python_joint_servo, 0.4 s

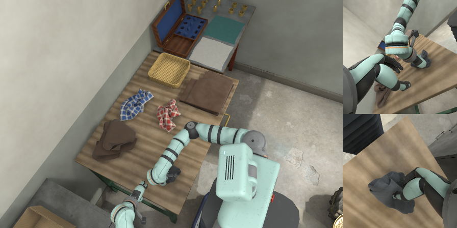R joints 86 17 -70 87 120 -131 38, 434 -3 840, 5 -76 -64, -4 64 -77, 7, tips 9 24 105, 18 43 105, 3 45 105. L joints 61 73 -35 113 134 -72 -13, 469 157 989, 4 -21 -98, -16 96 -21, 35, tips 13 -15 105, 18 -63 106, 4 -63 106. Torso joints 186. Base. Camera 185 302 2148, 26 -43 -86, -89 -45 -5
right.servo_j([1.502, 0.305, -1.229, 1.511, 2.095, -2.281, 0.666])
right.gripper.move(0.007)
right.move_thumb(0.009, 0.024, 0.105)
right.move_index(0.018, 0.043, 0.105)
right.move_middle(0.003, 0.045, 0.105)
left.servo_j([1.071, 1.271, -0.603, 1.970, 2.333, -1.255, -0.225])
left.gripper.move(0.035)
left.move_thumb(0.013, -0.015, 0.105)
left.move_index(0.018, -0.063, 0.106)
left.move_middle(0.004, -0.063, 0.106)
torso.move(0.186)
base.move(0.000, 0.000, 0.000)

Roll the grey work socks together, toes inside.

right.servo_j([1.503, 0.305, -1.230, 1.510, 2.096, -2.282, 0.666])
right.gripper.move(0.028)
right.move_thumb(0.014, 0.020, 0.104)
right.move_index(0.018, 0.060, 0.105)
right.move_middle(0.003, 0.060, 0.105)
left.move_index(0.018, -0.063, 0.105)
